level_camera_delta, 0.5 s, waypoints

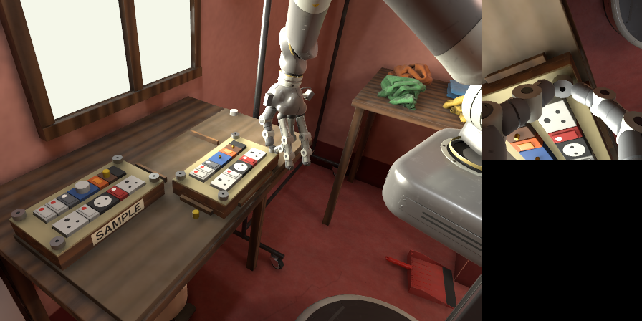R 126 471 784, -10 99 -5, 54 1 -84, 16, tips 0 -19 175, 30 106 171, 0 20 178, -30 106 171. Camera 566, 4 57 82, 100 -7 0

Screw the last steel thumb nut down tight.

R500500500500489500502t500498500i500501499m500502500r500502499
